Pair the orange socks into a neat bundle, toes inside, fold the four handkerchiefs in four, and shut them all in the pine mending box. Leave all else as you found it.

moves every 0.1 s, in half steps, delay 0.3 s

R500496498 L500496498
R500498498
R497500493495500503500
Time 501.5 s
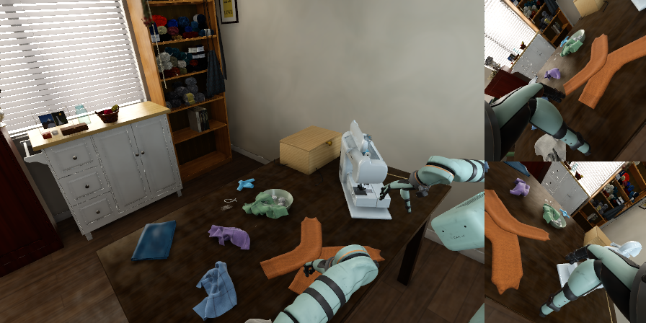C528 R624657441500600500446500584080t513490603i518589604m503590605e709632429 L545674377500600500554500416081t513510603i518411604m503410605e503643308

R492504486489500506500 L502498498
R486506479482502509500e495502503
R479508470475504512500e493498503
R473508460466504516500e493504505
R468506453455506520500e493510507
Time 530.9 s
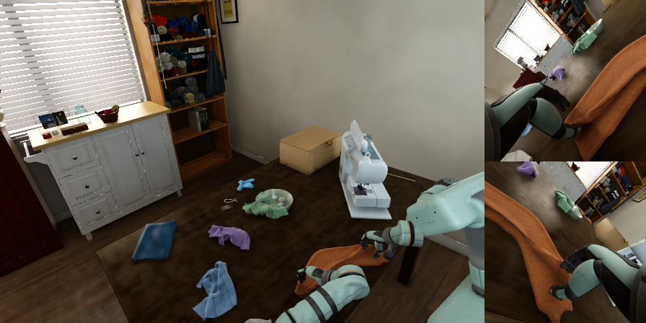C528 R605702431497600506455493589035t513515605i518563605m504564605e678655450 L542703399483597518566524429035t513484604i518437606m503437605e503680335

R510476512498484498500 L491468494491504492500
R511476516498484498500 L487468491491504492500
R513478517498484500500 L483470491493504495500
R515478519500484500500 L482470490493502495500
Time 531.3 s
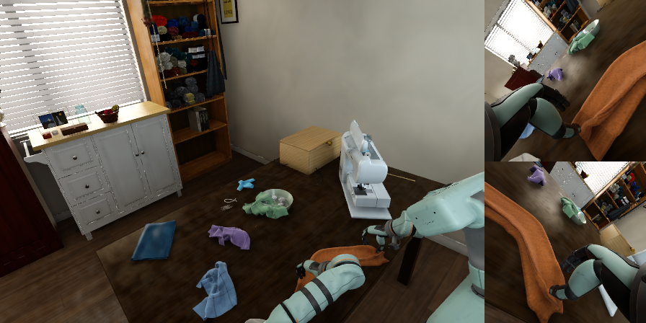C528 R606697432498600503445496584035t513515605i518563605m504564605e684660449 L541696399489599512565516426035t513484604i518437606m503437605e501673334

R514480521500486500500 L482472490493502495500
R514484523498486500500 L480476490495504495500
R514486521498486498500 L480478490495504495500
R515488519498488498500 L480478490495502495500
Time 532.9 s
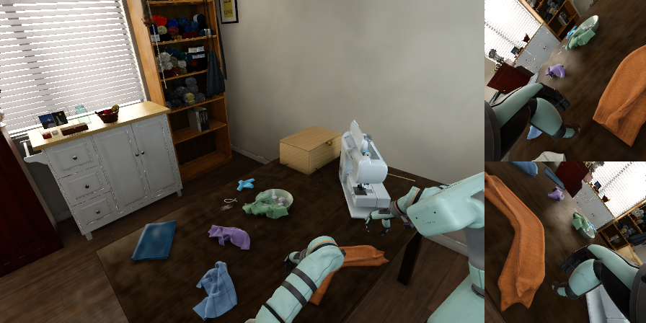C528 R613690442500600500420500560021t513525603i518557604m504561605e705655442 L531684394499600500561500421035t513484604i518437606m503437605e497664324

R504508489500480500500
R502510488500480500500t500496500
R502510488500480500500
R502512488500478500500
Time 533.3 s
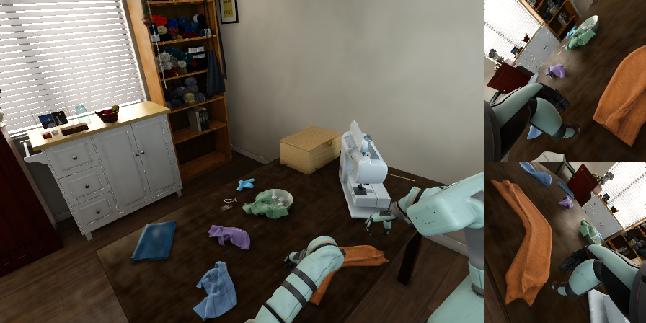C528 R614692440500600500412500548026t512521604i518559605m504560605e707655441 L531684394499600500561500421035t513484604i518437606m503437605e497664324

R504514491500478500500
R504516491500480500500
R502516490500480500500
R502516488500480500500
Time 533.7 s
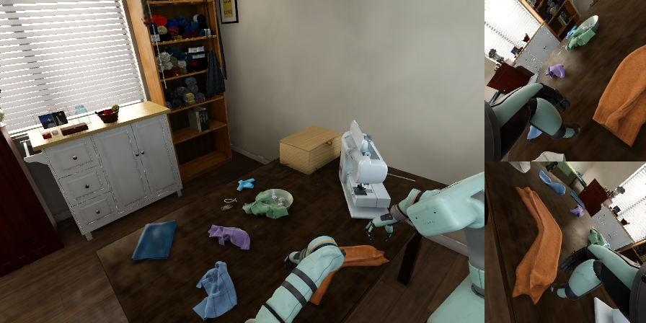C528 R614695438500600500406500533029t512518604i518560605m504560605e709657439 L531685394499600500561500421035t513484604i518437606m503437605e497664324

R504518491500482500500
R504524491500484500500
R502530490500484500500
R502532492500484500500
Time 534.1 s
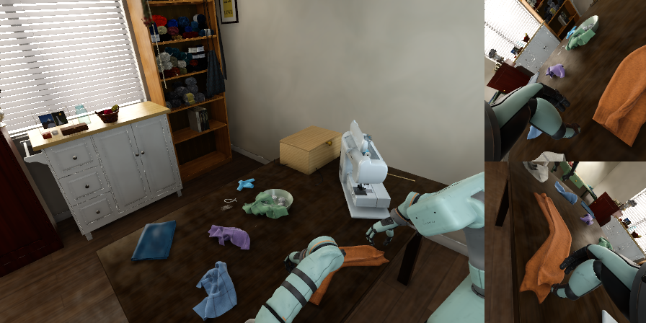C528 R614699436500600500402500518029t512518604i518560605m504560605e711660438 L531685394499600500561500421035t513484604i518437606m503437605e497664324

R503530493500488500500
R503516494500494500500
R500504498
R500498498
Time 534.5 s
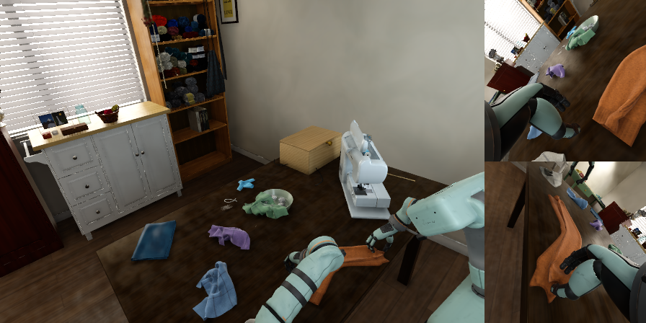C528 R615706434500600500400500506029t512518604i518560605m504560605e711664438 L531685394499600500561500421035t513484604i518437606m503437605e497664324

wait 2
R500498498
R500500498
R500502498
R500502498
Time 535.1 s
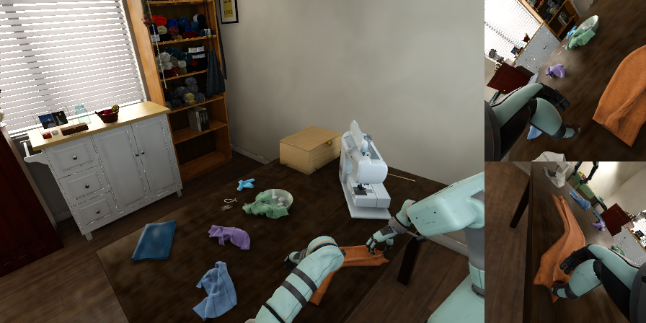C528 R615708434500600500400500504029t512518604i518560605m504560605e711666437 L531684394499600500561501421035t513484604i518437606m503437605e497664324

R500502498
hold
R502500498
R502502498
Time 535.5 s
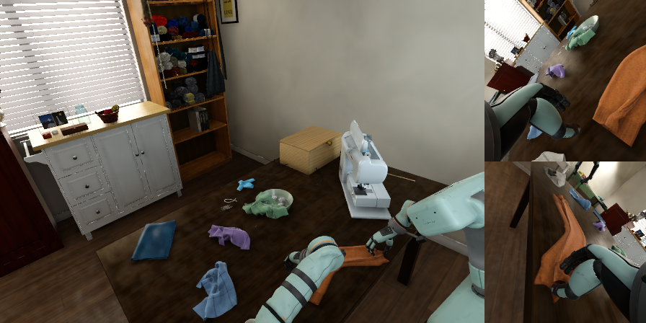C528 R615709434500600500400500504029t512518604i518560605m504560605e711666437 L531685394499600500561500421035t513484604i518437606m503437605e497664324

R500502498
R500500498
hold
Rm500501500
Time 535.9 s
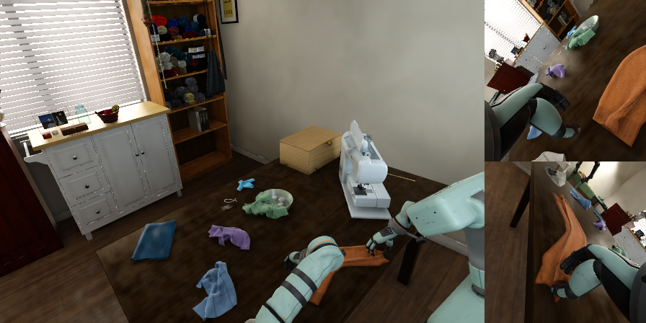C528 R615710434500600500400500504029t512518604i518560605m504560605e712667437 L531684394499600500561501421035t513484604i518437606m503437605e497664324

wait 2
R500500498m499501500
hold
R500500500
hold
R502502498
hold
Ri500501501m500501501
R500500500
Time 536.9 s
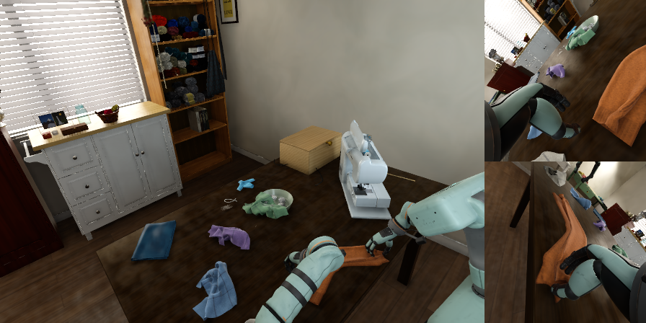C528 R615710434500600500400500504029t512518604i518560605m503560605e711667437 L531684394499600500561501421035t513484604i518437606m503437605e497664325

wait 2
Rt500502500i500496500m500498500
Rt500504500i500494499m500495500
Rt500504500i500493499
Rt500504500i500494499m500495500
Rt500503500m500496500
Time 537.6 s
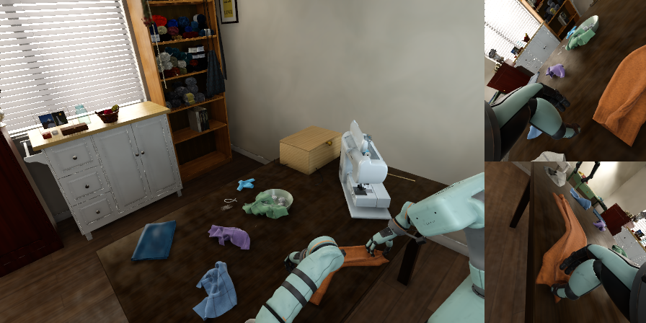C528 R615710434500600500400500504027t513519604i518559606m503559605e711667437 L531685394499600500561501421035t513484604i518437606m503437605e497664325

R502502498t500503500i500496500m500496500
Rt500503500m500496500
Rt500504500i500497500m500496500
Rt500504500i500496500m500496500
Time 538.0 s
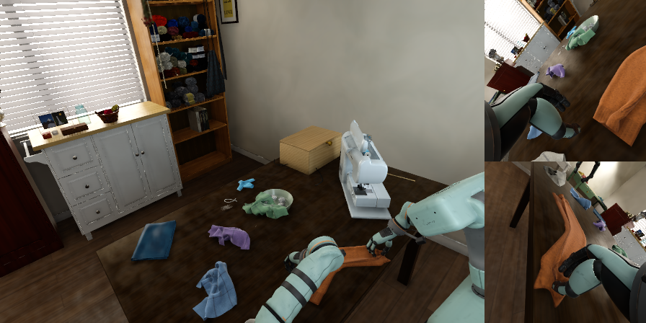C528 R615710434500600500400500504017t513523604i518553605m503553605e711667437 L531685394499600500561500421035t513484604i518437606m503437605e497664325

Rt500504500m500496500
Rt500504500i500496500m500496500
Rt500504500i500496500m500496500
Rt500504500i500496500m500496500
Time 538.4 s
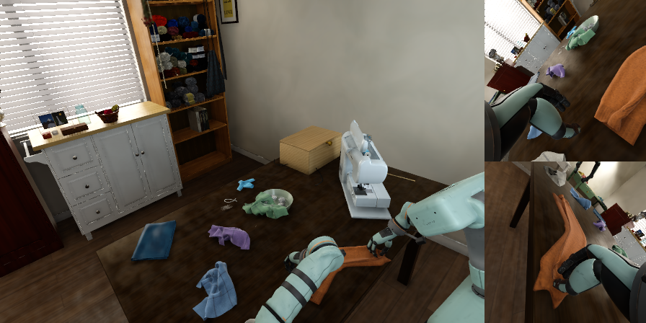C528 R615710434500600500400500504009t513527604i518549605m503549605e711667437 L531684394499600500561501421035t513484604i518437606m503437605e497664325

Rt500504500i500496500m500496500
Rt500505500i500496500m500496501
Rt500506500i500496500m500496501
Rt500507500i500495499m500495500
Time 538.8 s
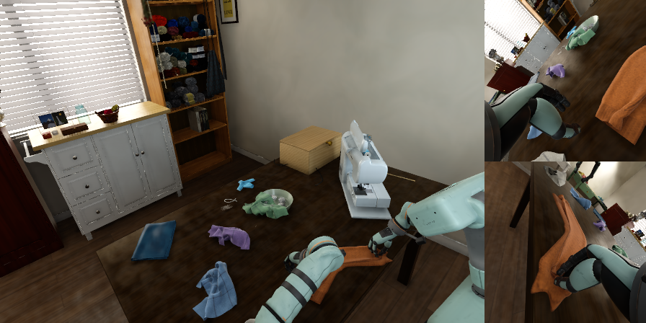C528 R615710434500600500400500504001t513531605i518544605m503544605e711667437 L531684394499600500561501421035t513484604i518437606m503437605e497664325

Rt500507498i500497499m501497499
Rt501514495i499493497m501495498
Rt501519493i499490496m501494497
Rt502520492i499489495m500493497
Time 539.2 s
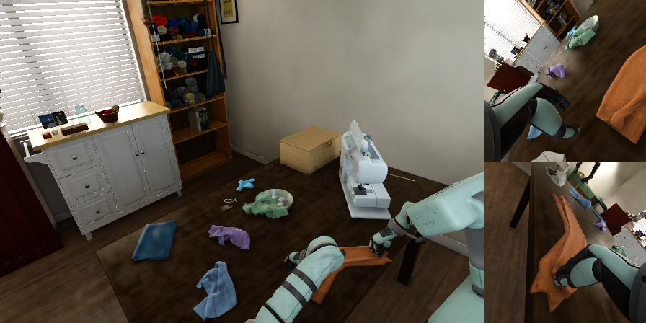C528 R615710434500600500400500504000t513531606i518542605m503541606e711667437 L531684394499600500561501421035t513484604i518437606m503437605e497664325

hold
Rt502518493i498494497
Ri497496498
Rt502516494
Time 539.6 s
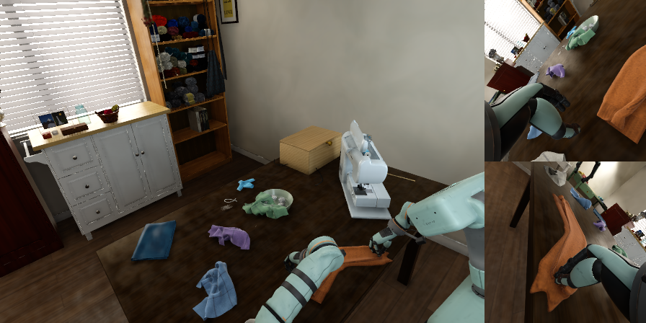C528 R615710434500600500400500504000t512534605i519536603m503541605e711667437 L531685394499600500561500421035t513484604i518437606m503437605e497664325

Ri498494497
hold
hold
hold
hold
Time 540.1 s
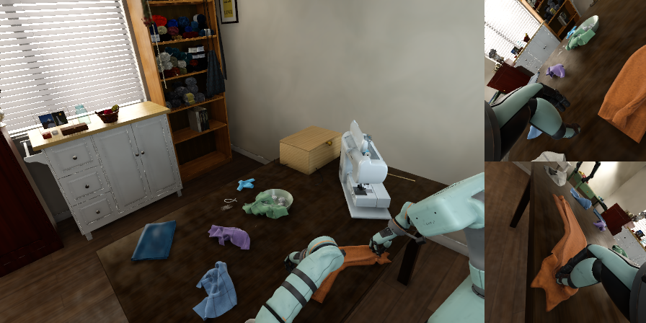C528 R615710434500600500400500504000t511535605i518538604m502541605e711667437 L531684394499600500561501421035t513484604i518437606m503437605e497664325

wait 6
R498492500500500498500
R496486499499500496500
R494480499499500496500
R492476498501500496500
R489474496501500494500
R486474497499498494500
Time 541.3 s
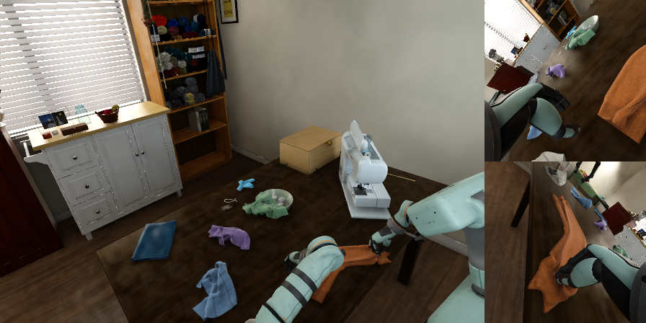C528 R614709434502600500400502504000t511535605i518538604m502541606e710667438 L531685395499600500561500421035t513484604i518437606m503437605e497664325

R484476499499500494500
R482478499499500494500
R482478499499500494500
R482480497502500492500
